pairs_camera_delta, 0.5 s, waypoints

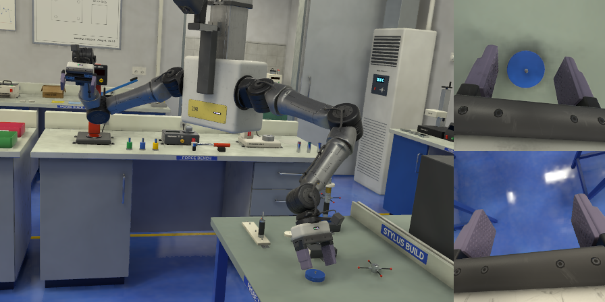R -539 -236 1761, 8 73 -67, -98 -7 -20, 94. L 242 295 1289, 19 94 -29, -88 3 -47, 69. Base. Camera 1384, 8 -97 -21

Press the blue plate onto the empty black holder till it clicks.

R: position x=+0 y=+0 z=+0 | L: position x=-1 y=+23 z=+5 rotation rx=-0.3 ry=-0.4 rz=-0.5 | base forward=+0 left=+0 turn_left=+0.0
